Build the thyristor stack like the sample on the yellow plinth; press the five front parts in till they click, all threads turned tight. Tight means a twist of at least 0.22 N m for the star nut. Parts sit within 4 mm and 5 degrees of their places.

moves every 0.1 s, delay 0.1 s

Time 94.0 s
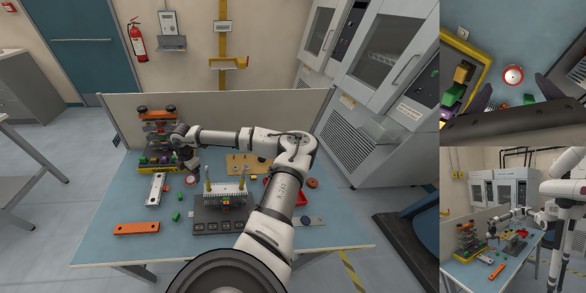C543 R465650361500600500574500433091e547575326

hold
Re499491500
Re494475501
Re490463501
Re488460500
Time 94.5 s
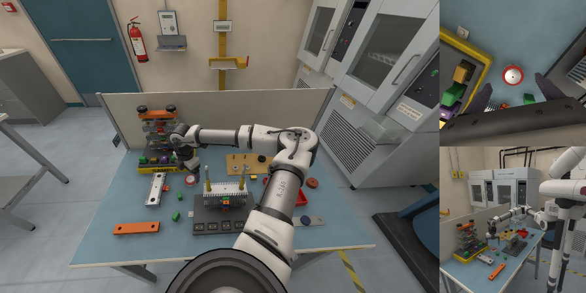C543 R465650361500600500574500433091e546570326

R500500499e486461499
Re484462498
Re482464497
Re480465496
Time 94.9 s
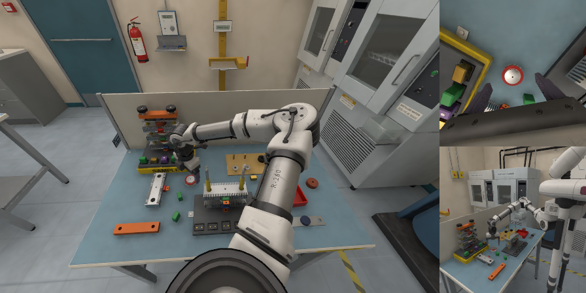C543 R465650361500600500574500433091e540554326

Re479469496
Re486482498
hold
hold
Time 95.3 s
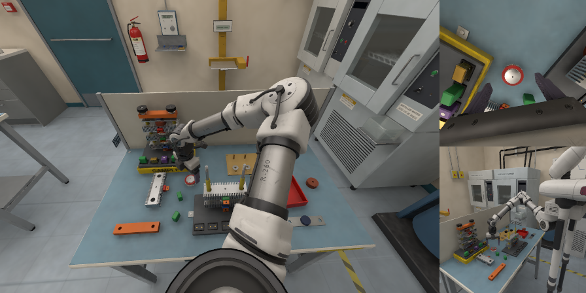C543 R465649361500600500575500433091e533542324

hold
R500506500500500500482e504509503
R500513501e508520506
R500520501e509529508
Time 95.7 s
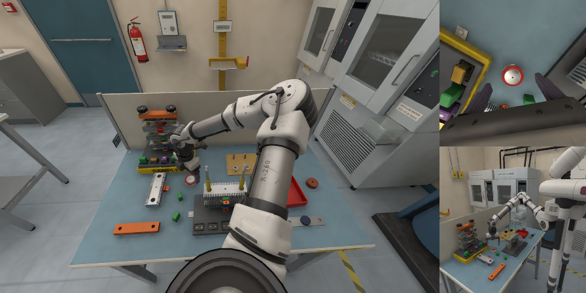C543 R465652361500600500575500433091e533543325

R500522500e508529507
R500519500
R500513500
R500507500
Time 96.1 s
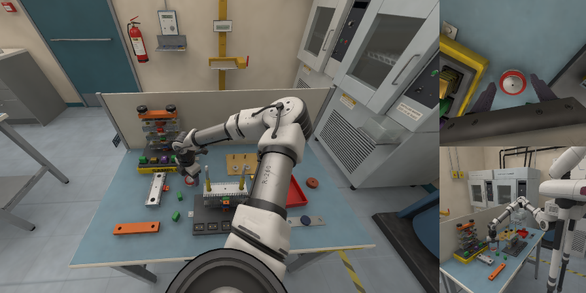C543 R465659361500600500575500433073e536554328

R500502500
hold
hold
R500500500500500501467
hold
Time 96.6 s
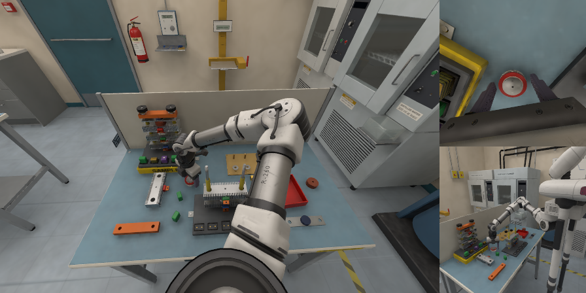C543 R465660361500600500575500433073e536554328

hold
hold
hold
hold
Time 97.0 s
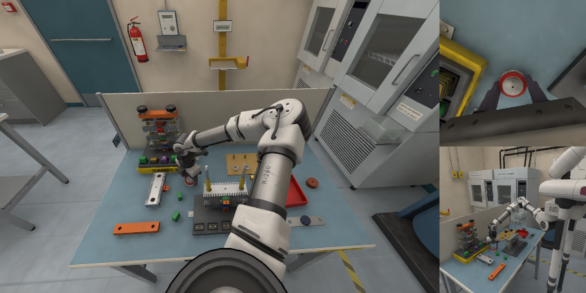C543 R465661361499600500575500433052e536555328

R500494500
R500483500e504494496
R500467500e511495493
R500451499e516494490
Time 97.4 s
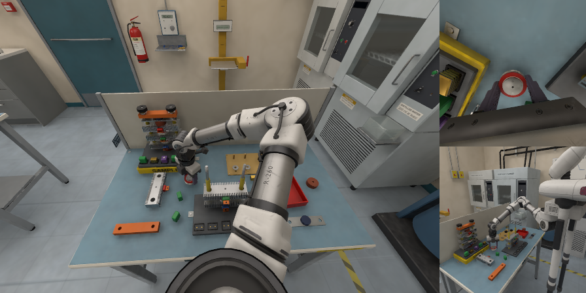C544 R465656361500600500575500433052e537553327

R500441499500500499500e518496489
R500437499e515497490
R502436497500501500500e515498490
R506436495500504500500e514494489
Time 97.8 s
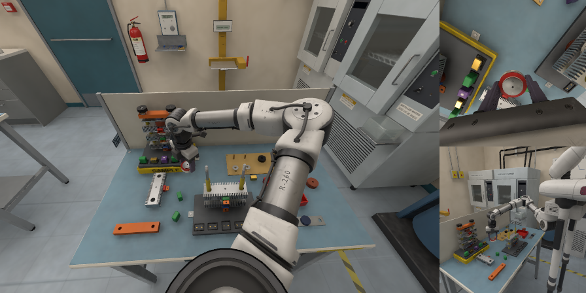C544 R465631361500600500574500433052e544552323

R513439490499508500500e517496487
R521443484499512500500e521492481
R528451479500516500500e525496478
R534460476500520500500e528494472
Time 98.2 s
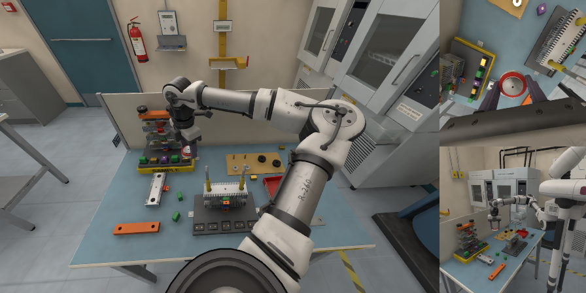C544 R472605356500600500565500424052e552549316

R532472477499519500500e525491471
R525483481499515499500e519490475
R523489483499514499500
R528491480500517500500
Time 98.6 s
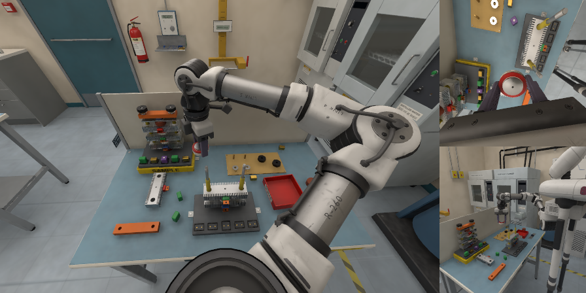C543 R484594347500600500544500410052e562546305

R534498476500520500500
R537510473499522500500
R533529477499519500500
R523547485500513500500e521521477
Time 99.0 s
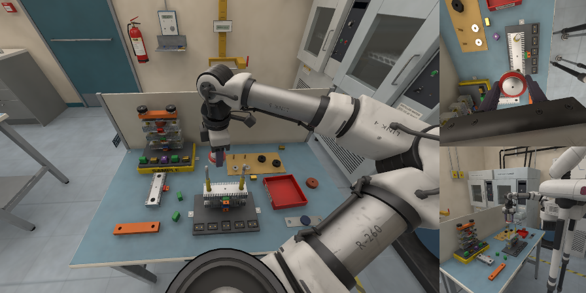C543 R499596337500600500515500401052e573544289

R513556492500507500500
R505557497
R501548499
R500533499500500500500
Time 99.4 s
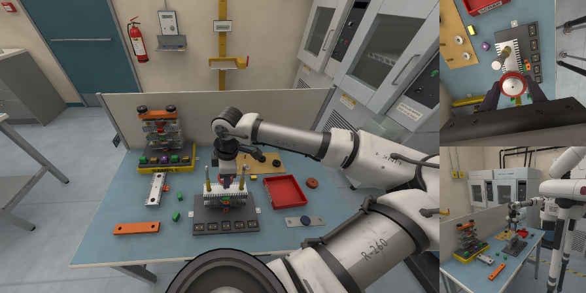C544 R504620333500600500506500400052e579553283

R500518500
hold
R500500500
hold
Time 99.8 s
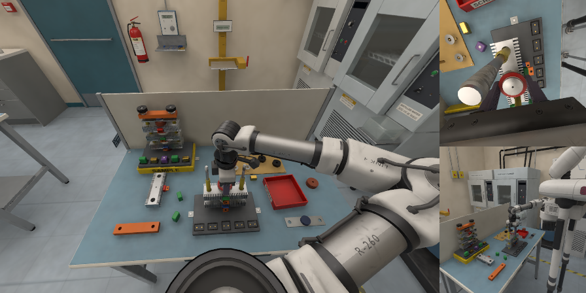C543 R503627333500600500506500400052e579557285

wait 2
R501501500
R501503500
R501504500
R500505500
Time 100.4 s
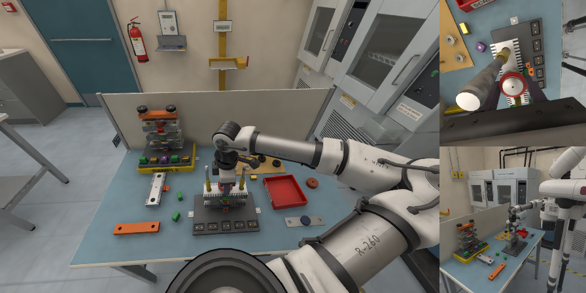C543 R504627333500600500506500400052e580558285

R500506500
R500505500
R500503500
hold
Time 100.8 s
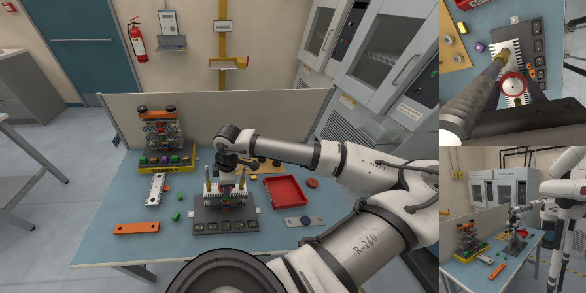C543 R504630333500600500506500400052e580559285

R500500500
hold
hold
R500500500500500500510
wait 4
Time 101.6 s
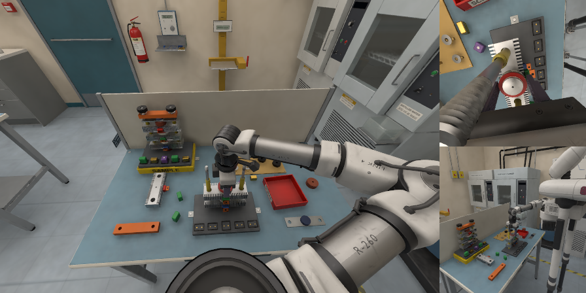C543 R504630333500600500506500400062e580559285

hold
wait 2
R500489500500500500539
R500477500e500493496
R500462500
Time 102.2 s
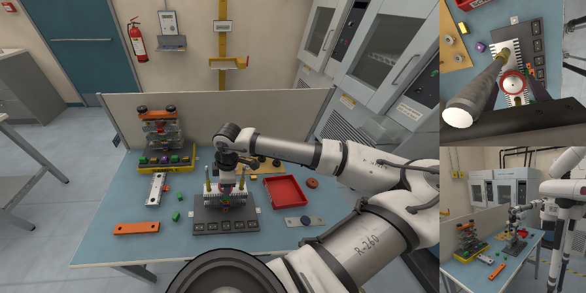C544 R504627333500600500506500400062e580558285

R499451500500499500500
R493444501500496500500
R485444503500492500500
R471452507500483500500e481483525
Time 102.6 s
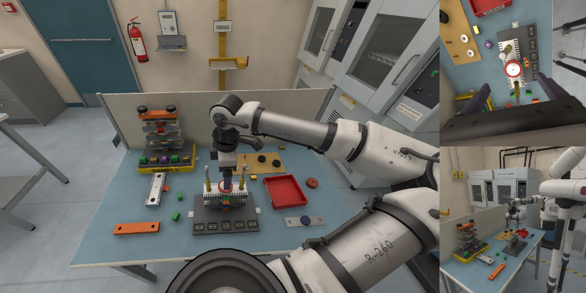C543 R502606334500600501510501400101e578550283

R458463510499474500500e473489540
R448480512499467500500e466495550
R442495513500464500500e461501553
R440506513501463500500e457507553
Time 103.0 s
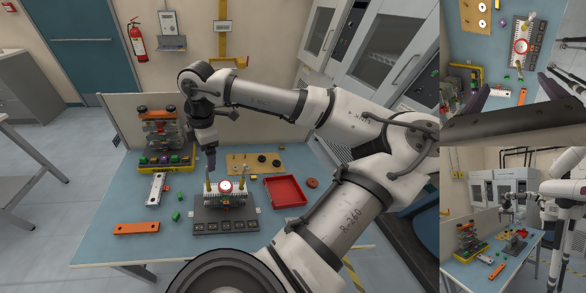C543 R484593338500600500548500412101e567544297

R441510513501463500500e454510549
R441512513500463500500e451512545
R442515514500463500500
R444521514501465501500
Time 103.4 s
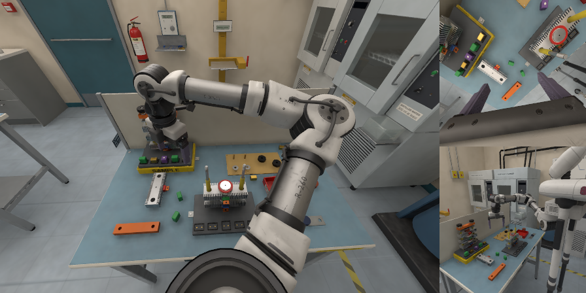C543 R459597344501600499587499450101e548548319

R447528513501467501500
R455537511501472501500
R464546509501477500500
R475554507501485500500
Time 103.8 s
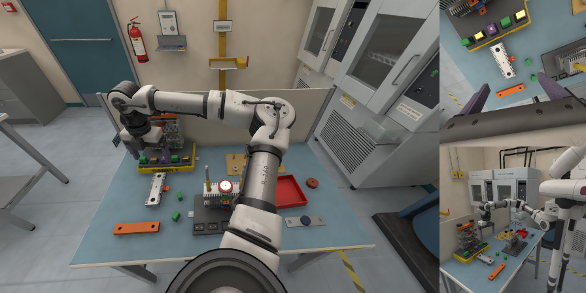C543 R438610348500600499600499493101e528555332

R485559505501491501500
R494558503500496501500e498532506
R499552501e501531504
R500539501
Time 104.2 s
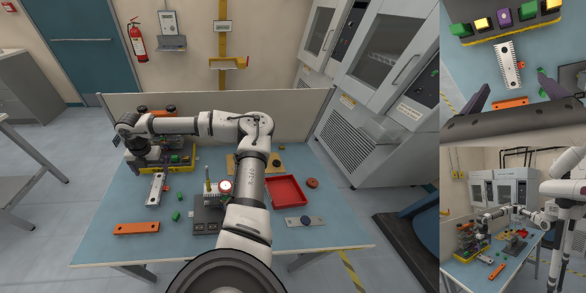C543 R432634350501600499600500506101e521568336

R500526500
R501512500
hold
R500500500
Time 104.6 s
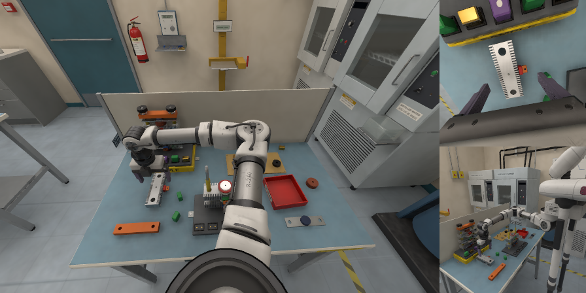C543 R432644350500600500600500505101e521575337

R500500500
hold
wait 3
Re499483499
Re494467498
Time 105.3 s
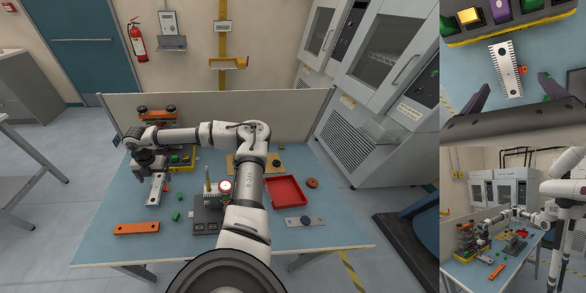C543 R432644350500600500600500505101e521575337

R500500500e492459496
Re489461495
Re488461493
Re486463492
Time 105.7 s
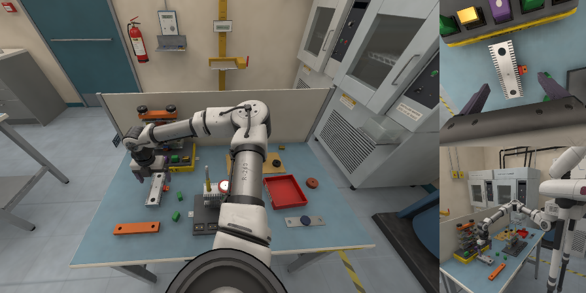C543 R432644350500600500600500505101e518559335

Re485465491
Re484467490
Re486474491
hold
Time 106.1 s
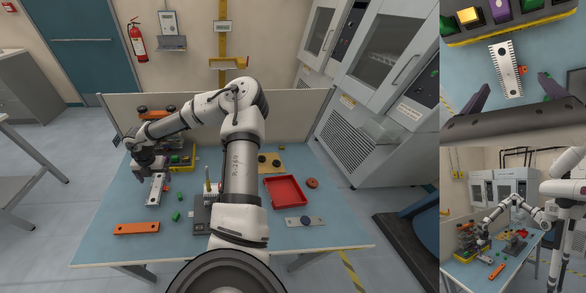C543 R432644350500600500600500506101e511544332

hold
hold
hold
R500510500e502512505
R500521500e504524510
